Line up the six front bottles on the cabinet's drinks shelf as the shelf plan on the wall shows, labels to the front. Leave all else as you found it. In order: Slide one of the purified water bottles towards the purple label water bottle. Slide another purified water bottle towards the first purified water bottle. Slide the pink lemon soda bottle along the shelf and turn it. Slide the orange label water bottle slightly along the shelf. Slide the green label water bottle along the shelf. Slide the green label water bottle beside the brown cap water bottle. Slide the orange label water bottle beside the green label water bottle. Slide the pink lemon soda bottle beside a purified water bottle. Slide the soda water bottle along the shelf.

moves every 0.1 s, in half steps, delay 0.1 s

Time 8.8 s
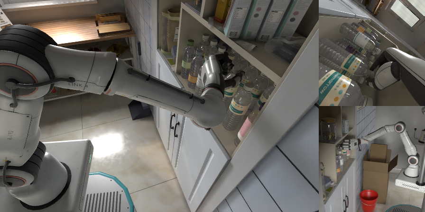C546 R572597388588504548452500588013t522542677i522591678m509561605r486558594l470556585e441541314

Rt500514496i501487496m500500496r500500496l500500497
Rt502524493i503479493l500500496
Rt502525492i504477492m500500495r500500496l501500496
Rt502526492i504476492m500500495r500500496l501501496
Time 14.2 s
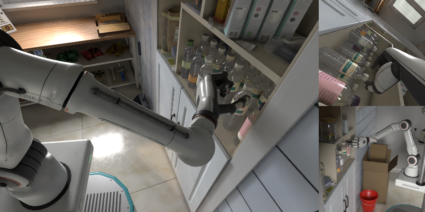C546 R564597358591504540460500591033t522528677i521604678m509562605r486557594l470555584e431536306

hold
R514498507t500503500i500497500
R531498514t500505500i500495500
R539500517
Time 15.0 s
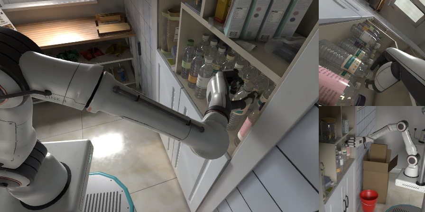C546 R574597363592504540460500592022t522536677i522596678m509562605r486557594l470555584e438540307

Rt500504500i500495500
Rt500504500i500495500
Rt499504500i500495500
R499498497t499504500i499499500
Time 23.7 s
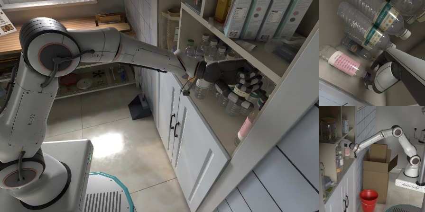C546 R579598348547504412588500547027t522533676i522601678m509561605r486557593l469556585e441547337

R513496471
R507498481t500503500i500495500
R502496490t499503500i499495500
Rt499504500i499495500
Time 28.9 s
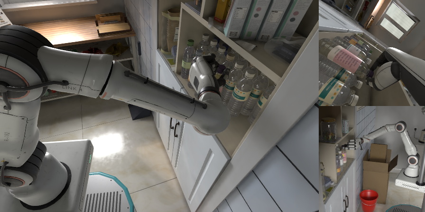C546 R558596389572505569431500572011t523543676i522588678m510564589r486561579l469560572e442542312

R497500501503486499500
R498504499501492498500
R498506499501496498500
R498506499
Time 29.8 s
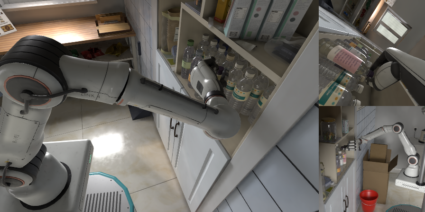C546 R558598390567503574426500567011t522543676i522588678m510564589r486561579l469560572e447545312

R497500497t501500500i501500500
R496500499t500499500i500501500
Rt501498500i500501500
Rt500498500i499501500
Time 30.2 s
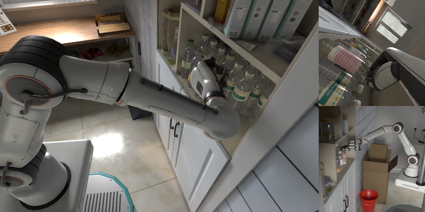C546 R557598390567503574426500567014t522542676i522591679m510564589r486561579l469560572e447545312

Rt501496500i500504499m500500501r500500501l500500501
Rt500495500i500507499m500500503r500499502l500499502
Rt499497500i500506499m499498510r500497508l501497507
Ri500504499m499499508r500498506l502495507
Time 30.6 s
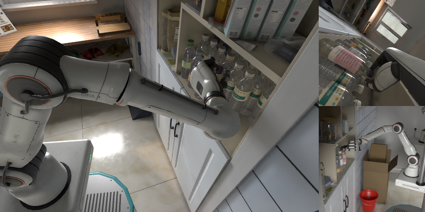C546 R558599390567503574426500567022t522537676i522597678m509563594r486559583l469558575e447545312

Ri499500500m500499505l501498507
Rm500500503r500498505l500501504
Rm500500503l500501504
Ri500498500m500500503r500499504
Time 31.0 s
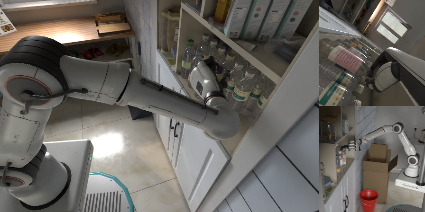C546 R558599390567503574426500567022t522536676i521598678m509562600r486557590l469556582e447545312

Rm500500503r500500503
Rm500500503r500501502l501499501
Rm499500503
Rm499501503
hold
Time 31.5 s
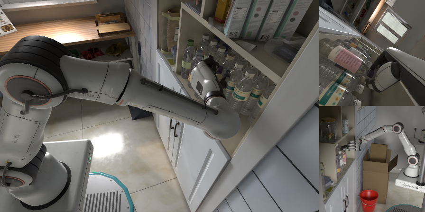C546 R558599390567503574426500567021t521536676i521597678m509561603r486557593l470556585e447545312

hold
R480500490500504500500t500494500i500505500
R459502485500510500500t500492500i500507500
R440502488500516500500
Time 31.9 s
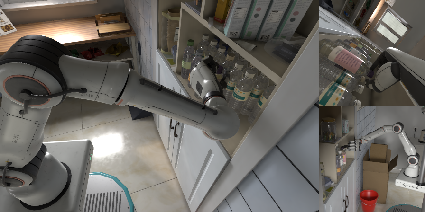C546 R556599389568503574426500568024t521535676i521599678m509562605r486557593l470555585e446544312

R435504503500518500500
R436506534499518502500
R447506561499518502500
R456506584498518499500
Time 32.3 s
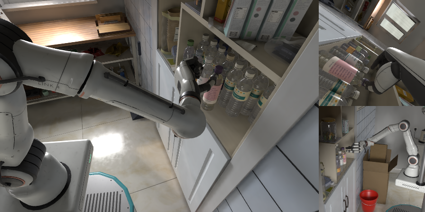C546 R543600393578503562437499578033t521529676i522604678m508562606r486557593l470555585e427535313

R464506596498516499500
R472506603500514500500
R477506602500514500500
R481502585500512500500
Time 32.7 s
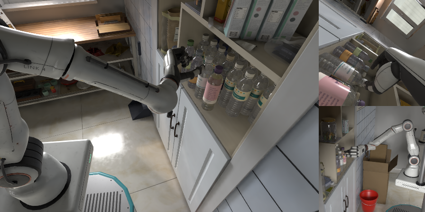C546 R536602414586503552448500586033t521529676i522604678m508562606r486557593l470555585e422534319

R486500561500508500500
R493498530
R497496507502498501500
R501496498
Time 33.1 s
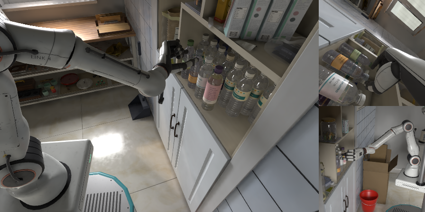C546 R534603425589504546454500589033t521529676i522604678m508562606r486557593l470555585e422534322

hold
hold
hold
hold
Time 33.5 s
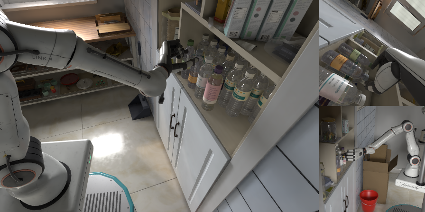C546 R534603425588504547453500588033t521529676i522604678m508562606r486557593l470555585e422534322

R501496498
hold
hold
hold
R515498506t500505500i500496500
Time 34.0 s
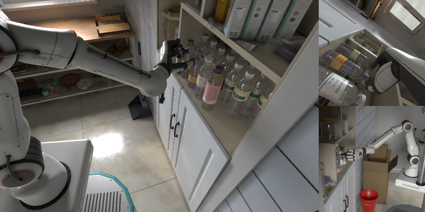C546 R535603425588504547453500588033t521529676i522604678m508562606r486557593l470555585e422534322

R531498514
R539498517t500505500i500496500
R535498515t500504500i500496500
R526496512i500496500
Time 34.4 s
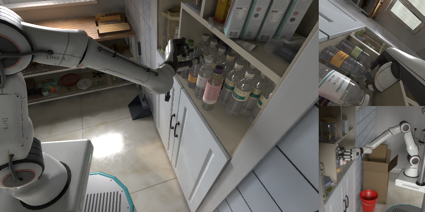C546 R542603428588504547453500588026t522534676i522601678m508562605r486557593l470555585e427536325

R515496506t500503500i500496500
Rt499503500i499495500
Rt500503500i499495500
Rt500503500i500495500
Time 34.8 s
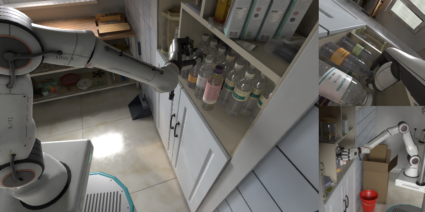C546 R545603430588504547453500588019t521538676i522595678m508562605r486557593l470555585e430538326

R498498499t500503500i500494500
Rt500503500i500494500
Rt500504500i500499499
Rt500504500
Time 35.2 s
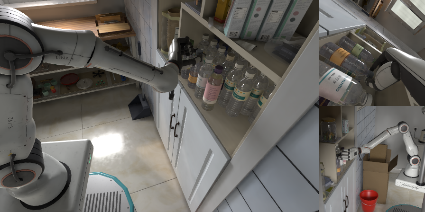C546 R545603430588504547453500588013t521541677i522591678m508562605r486557593l470555585e430538327

Rt500503499i500493498
Rt501511497i502482496m500499496r500500497l500501497
Rt502520494i504475493r500500496l501500496
Rt502523493i504475492m500500495r500500496l501501496
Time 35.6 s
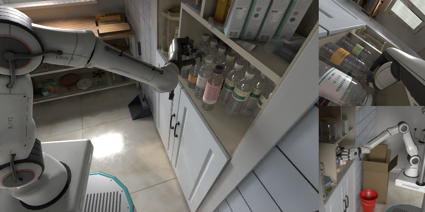C546 R545603430588504547453500588011t522542676i522588678m509562602r486557591l470556582e430538327

Rt502524492m500500495r500500496l501501496
Rr500500496
R499494497m500500496r500501496l500501497
R499486497t502523493m500500496r499501496l500501497
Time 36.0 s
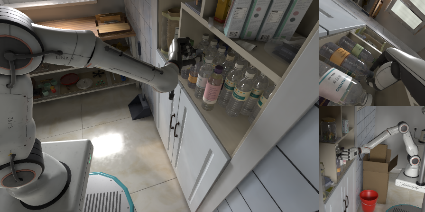C546 R545602430588504547453500588010t522543676i522588678m509562597r486557586l470557578e430538327

R497482497m500500496r499501496l500501497
R496480499500502500500m500500496r500501496l500501497
R497484503500506500500m500500496r500501497l500501497
R495488507501510498500
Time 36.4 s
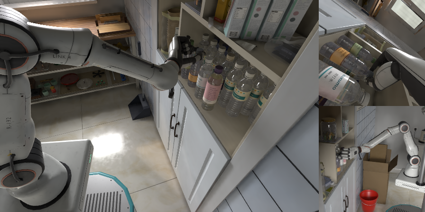C546 R545600430589504546454500589010t523543676i522588678m509562593r486558581l469559574e429537326

R494494504501512498500m500501497r499502499
R495494502500516500500
R497494501500518500500
R496494499500520500500t500523493m500501500r500502499
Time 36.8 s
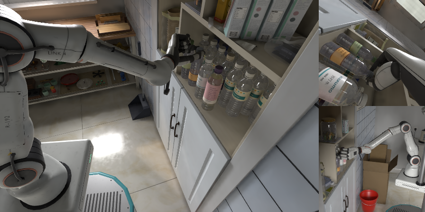C546 R545599431594504535465500594011t523543676i522588678m509563589r486560580l469559573e425536327

R497496497500522500500
R498496493501520498500
R499498491501518498500
R500498489500514500500
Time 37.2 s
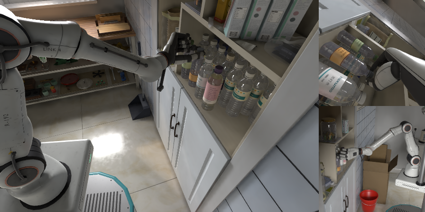C546 R545600429598504520480500598011t522543676i522588678m509564589r486561579l469559573e423536328

R500500489500510500500
R500504489500508500500
R498508493
R498508495
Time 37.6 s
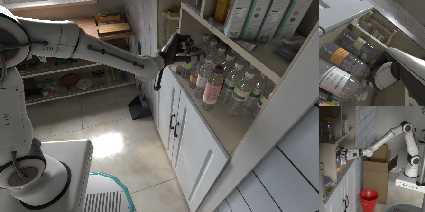C546 R546601427599504514486500599011t522543676i522588678m509564589r486561579l469559573e422536329

R499504497501500498500
R499500497
hold
hold
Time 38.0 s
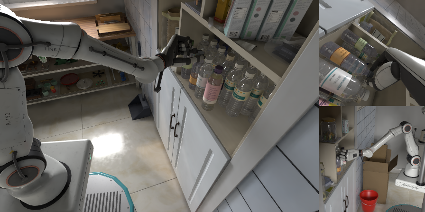C546 R546602427599503514486500599011t522543676i522588678m509564589r486561579l469559573e423536329

Rt500513497i502486496
Rt500501500i500499500
Rt500499500i500501500
Rt500499500i500501500
Rt500498500i500501500
Rt500498500i500502500
Rt500495500i500506500m500500503r500499502l500499502
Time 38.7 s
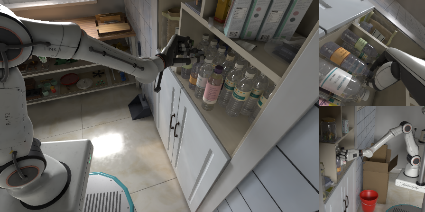C546 R546602427599503514486500599016t522540676i522591678m509564589r486561579l469559573e423536329

Rt500496500i500507499m500498509r500499505l500499505
Ri499506499m500499506r500498505l500498504
Ri499502500m500499509r500497509l501498507
Ri500499500m500499508r500499506
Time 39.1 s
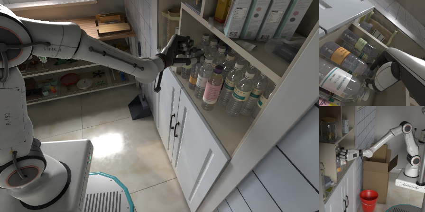C546 R546602427599504514486500599022t522536676i522598678m509562596r486560584l469558577e423536329

Rt499500500m500500507r500501505l500501504
Ri500498500r500500503l501500502
Rm500500502l501500502
Rr500499502
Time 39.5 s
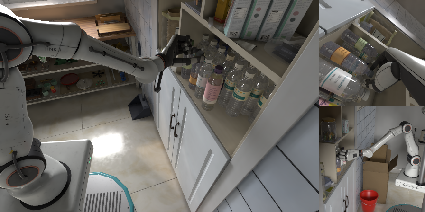C546 R546602427599504514486500599022t521536676i521598678m509562605r486558592l470556583e423536329

R491498496500498500500t500494500i500505500l500499501
R476498495500490500500t500492500i500507500r500499501
R462496494500482500500
R452494493500474500500
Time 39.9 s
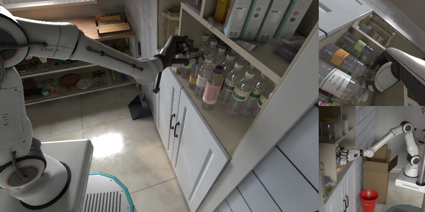C546 R542602427598504519481500598031t521530676i522603678m509561605r486557594l469556584e422536328

R450494496500468500500
R461496502502466501500
R477498511502466501500
R486496516500464500500
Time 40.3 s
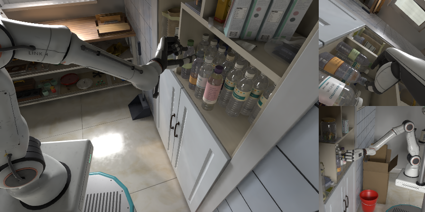C546 R532601430590503544456500590033t521529676i522604678m509561605r486557594l469555584e421534323

R493496519500464500500
R499496521500466500500
R502496522500466500500
R506494524502464501500
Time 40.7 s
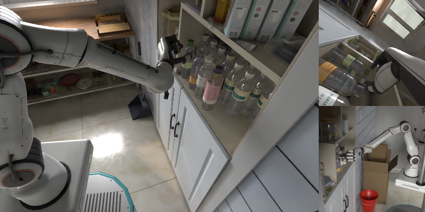C546 R530601436575503566434500575033t521528676i522604678m509561605r486557594l469555584e429537326

R508496520502468501500
R507498515500474500500
R503496510500482500500
R501498503
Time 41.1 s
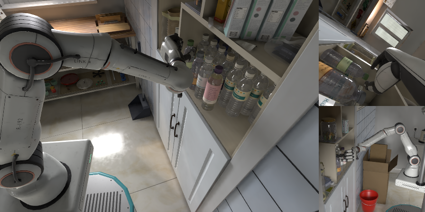C546 R531601441560504580420500560033t521528676i522604678m509561605r486557594l469555584e439542329

hold
hold
R510496512t501503500i500498500
R522496527t501505500i500495500
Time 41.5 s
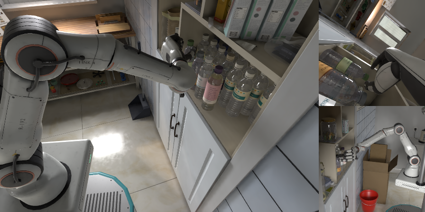C546 R532601442560504580420500560032t521529676i522604678m509561605r486557594l469555584e440543329

R523500534t500505500
R522498532t500504500i500495500
R515496523t500503500i500495500
R508496512t500503500i500495500
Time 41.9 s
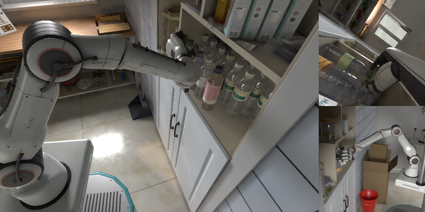C546 R537601449560504580420500560024t522534676i522599678m509561605r486557594l469555584e444547333

Rt500503500i500495500
Rt500503500i500495500
R499498497t500504500i500495500
Ri500495500
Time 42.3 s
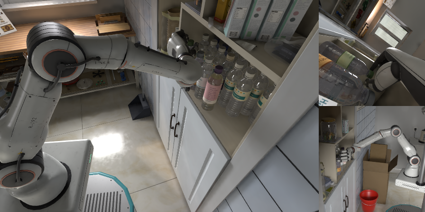C546 R538601450560504580420500560018t522538676i522593678m509561605r486557594l469555584e445548334

Rt499504500i499499500
Rt499504500
Rt500504500
Rt500504500
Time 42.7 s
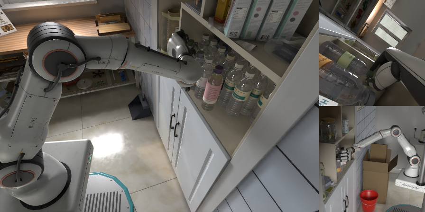C546 R538601450560504580420500560012t521543677i521592679m509562606r486557594l469555584e445548334

Rt501507498i502489497m500500498r500500499l501500499
Rt501515495i503480494m500500495r500500496l501501496
Rt502523492i504473491r500500496
Ri504475492m500500495r500500496l501501496
R497496497m500500495r500500496l501501497
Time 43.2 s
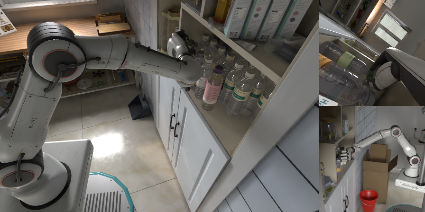C546 R538601450560504580420500560010t521544676i522589678m509562600r486557589l470557580e445548334

R497490497r500500496l501501497
R497482497m500500496r500501496l500501497
R494478493m500500496r500501496l500501497
R490480488
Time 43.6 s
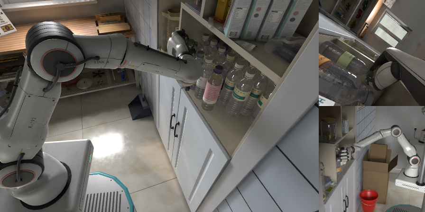C546 R538600450560504580420500560010t522544676i522589678m510562595r486557585l470558576e444547334

R483488477501502498500m500500496r499501497l500501497
R477494466
R470494455500502500500m500501497r499502498
R467496445500504500500
